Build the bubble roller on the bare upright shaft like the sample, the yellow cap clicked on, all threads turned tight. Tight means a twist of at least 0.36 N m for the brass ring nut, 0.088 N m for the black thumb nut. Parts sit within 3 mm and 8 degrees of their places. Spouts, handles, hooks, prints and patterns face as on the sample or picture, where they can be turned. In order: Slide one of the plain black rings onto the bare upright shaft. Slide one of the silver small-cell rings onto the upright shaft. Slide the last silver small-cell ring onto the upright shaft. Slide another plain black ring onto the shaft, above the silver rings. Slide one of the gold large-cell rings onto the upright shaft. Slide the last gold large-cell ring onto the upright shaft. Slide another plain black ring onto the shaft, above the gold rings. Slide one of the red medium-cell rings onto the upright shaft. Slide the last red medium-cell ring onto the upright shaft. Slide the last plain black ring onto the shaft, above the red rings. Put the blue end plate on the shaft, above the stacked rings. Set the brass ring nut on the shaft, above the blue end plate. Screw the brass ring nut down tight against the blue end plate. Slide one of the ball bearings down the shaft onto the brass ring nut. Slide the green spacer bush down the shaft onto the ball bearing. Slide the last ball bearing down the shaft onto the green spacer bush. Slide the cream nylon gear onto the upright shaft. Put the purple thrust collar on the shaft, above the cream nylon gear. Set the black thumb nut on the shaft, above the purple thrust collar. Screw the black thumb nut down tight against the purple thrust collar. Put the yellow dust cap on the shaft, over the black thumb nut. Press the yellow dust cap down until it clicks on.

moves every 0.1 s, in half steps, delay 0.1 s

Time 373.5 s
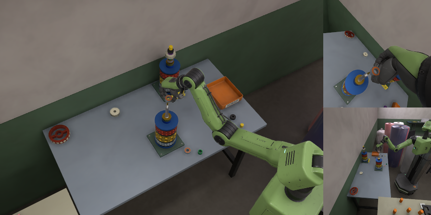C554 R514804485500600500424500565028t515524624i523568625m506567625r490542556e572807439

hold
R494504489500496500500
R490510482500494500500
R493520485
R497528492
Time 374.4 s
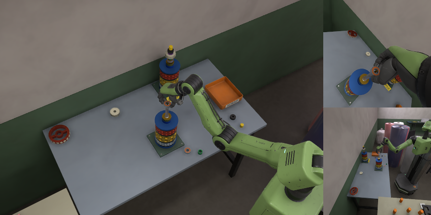C554 R513812482499600500422500563028t515524624i523568625m506567625r490542556e573814435

R500518500
R500516500t500508499i500496499m500496499r500501500
R500510500t500503500i500499500m500499500
Rt500499500i500501500m500501500r500499500
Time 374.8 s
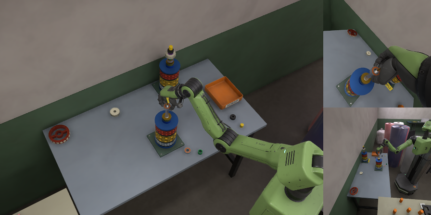C554 R512816482499600500422499563028t515524624i524568625m506567625r490542556e575817434

Rt500498500i500502500m500502500r500499500
Rt500497500i500502500m500502500
Rt500498500
Rt500500499
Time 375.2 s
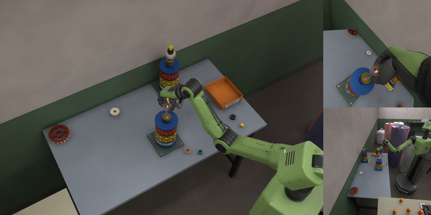C554 R512817482499600500422499563033t515522624i524570626m506570625r490542556e575817434

Rt500501500
R499496498500500500500t500501500
R499486498
R501474497501498497500
R502480499i500502500m500502500r500500501
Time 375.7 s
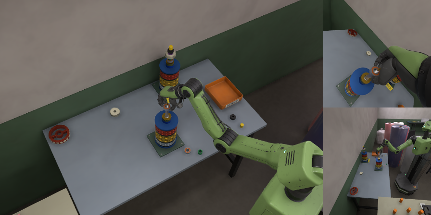C554 R512815482499600500422499563033t515522624i524571626m506570625r490542556e574816434

R500492500r500499505
Rt500499500r500499505
R500500500500500500500t500503501i500494500m500495500r500499508
Rt500511501i500488500m500488500
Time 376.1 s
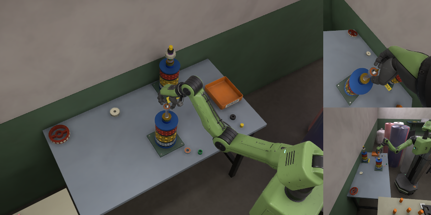C554 R513813482500600500422500562035t515522624i524572626m506572625r490541560e574814435

Rt500511500i500494500
Rt500506500i500494500m500494500
Rt500502499i500496499m500499499
Rt500506498i499494498m500497498r500500499
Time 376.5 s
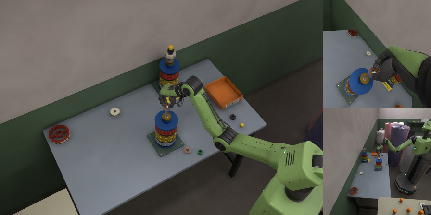C554 R513813482500600500422500562015t515532625i524563626m506561626r490541566e574814435

R500502500t500502499i500498499m500498499r500499500
R500506500t500505499i500498500m500497500r500500499
R500510500t501507498i499497499m500496499r500500497
R500512500t501509498i499496499
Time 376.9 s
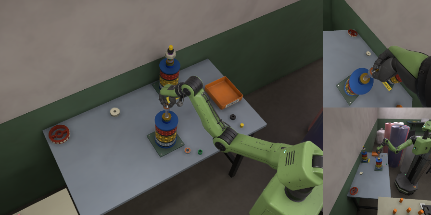C554 R513813482500600500422500562008t515536623i524558625m506558624r490540565e574815435

R500514500t499496501i500503501m500503501r500500502
R498518501t499494502m500505502
R496526501t499492503i501505502m500506503
R497536503t499493502i501505502m500506503
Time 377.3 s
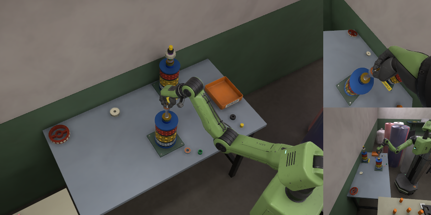C554 R513814482499600501422499562004t515537623i523557624m506557623r490540565e574816435

R499546503497500497500t500494502i501506502m500507503
R498546501t500495501
R498544501497500497500i501506501
R498544501m501503502
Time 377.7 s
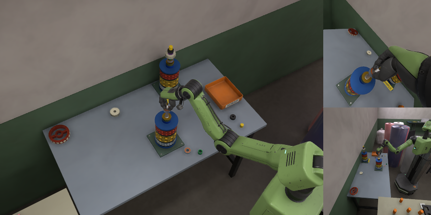C554 R513819482499600500422499562012t514533625i523559625m506561625r490540566e575818434

R498544501i501504501
R498546501497498497500t501496501i501503501
R498546501m500502501
R498546501497500497500
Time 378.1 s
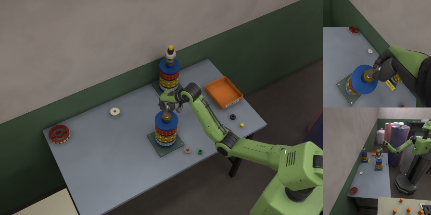C554 R513825482500600500422500562014t514533625i524562626m507561626r490540566e577821433

R498542501497500497500t502497500i500501501
R500532500t502498500m500501501
hold
Ri500501500
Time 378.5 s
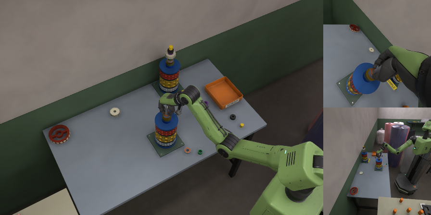C554 R512829482501600499421501562015t515532624i524561626m506561626r490540566e578823432

Rt502499501
R500518500t502500500
R500510500i501500500m501500500
R500500500
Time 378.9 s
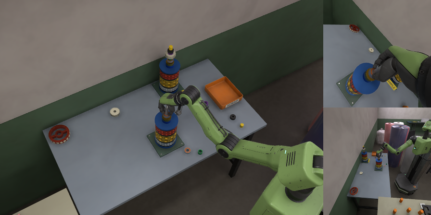C554 R512829482501600500421501562014t515532625i524561626m506561626r490540566e578823432

R499498498t501501500i500499500
R499498498
Rt499502500m499499500
hold
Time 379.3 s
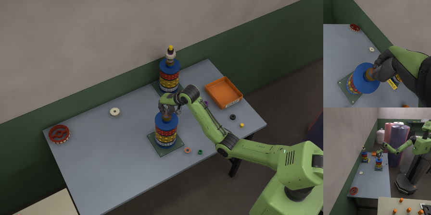C554 R512829482502600498421503562014t516532625i524561626m507561626r490540566e577822432

R500496500t499497500i500504500m499504500
R500484500t499494500i500505500m500506500
R500468500
R500456500t500497500
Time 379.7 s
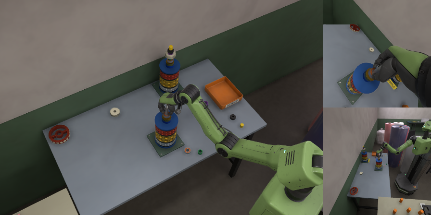C554 R513828482502600498421502562019t515530625i524564626m506564626r490540566e577822432

R502452499
R502444499
R501438497
R501428497
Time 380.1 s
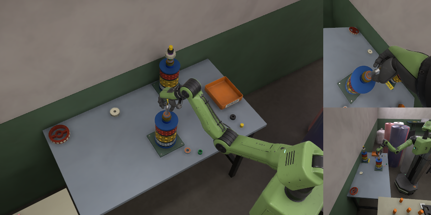C554 R513817482502600499422502562024t515527625i524565626m506566626r490540566e574816435

R506424500500502500500t500498500i500503500m500503500
R530442509504508505500t500495500i500506500m500506500
R558470514509514508500t500495500
R576512512508514506500
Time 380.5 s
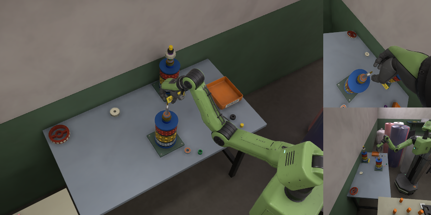C554 R515802482500600500423500564029t515525625i524568626m506569626r490540566e572808438

R582548504507514502500
R571572491506510500500
R561584480504508499500
R551590470
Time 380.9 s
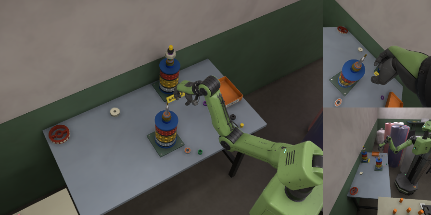C554 R532810483497600506430494571035t515522625i524571626m506572626r490540566e583823438

R546590468499504496500
R544590466
R542592463497502497500
R544590462497504497500
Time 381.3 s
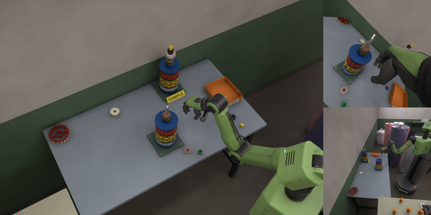C554 R542830476499600506432495573035t515522625i524571626m506572626r490540566e596840430

R544590462
R545590464497502499500
R547588465497502499500
R547588465497502499500
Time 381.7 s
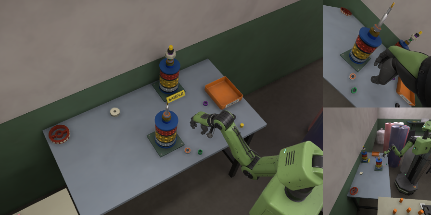C554 R552850468501600505434497575035t515522625i524571626m506572626r490540566e612852417

R547588465497502499500
R545590466497502499500
R540588468497502499500
R524578477496502501500
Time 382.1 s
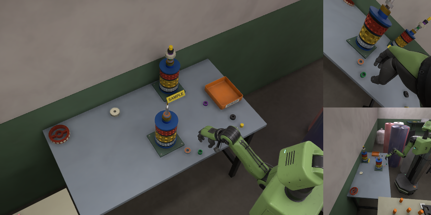C554 R563869460502600503435499576035t515522625i524571626m506572626r490540566e629859404

R509560489
R501532496
hold
R500500500
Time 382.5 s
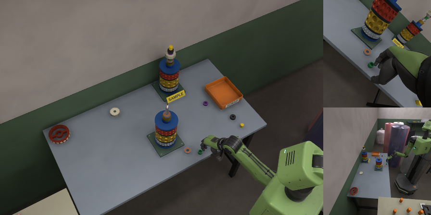C554 R566882457501600501436499577035t515522625i524571626m506572626r490540566e637860397

R500500500
R496500501
R481502513
R466506524498500501500
R460516526
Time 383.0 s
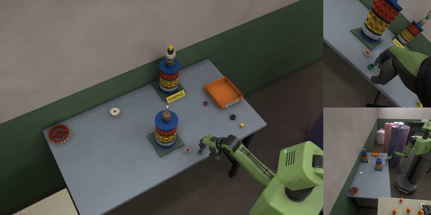C554 R563883459501600501436500577035t515522625i524571626m506572626r490540566e635860398

R467524522498500501500
R481530513
R495532504501498502500
R500528500
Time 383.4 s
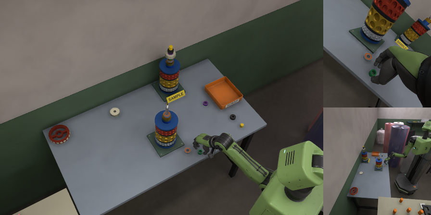C554 R558888463500600500435501576035t515522625i524571626m506572626r490540566e629859401

R499522498
R499512498
hold
hold
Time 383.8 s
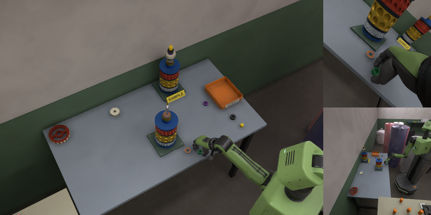C554 R557892463500600500435500576035t515522625i524571626m506572626r490540566e630859400

Rt500506500i500494500m500495500
Rt500513500i500486500m500487500
Rt500513500i500486500m500487500
Rt500505500i499492499m500493499
Rt501505498i499497498m500498498
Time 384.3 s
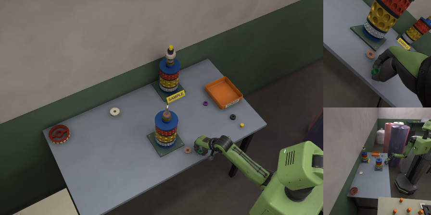C554 R557892463500600500435500576017t515529626i525561627m506562627r490540566e630859400

Rt501512496i498495498m500496497r500500498
Rt502518494i498493497m499494497r500500497
Ri498491497m499493497r500500497
R500498500m500492497r500500497
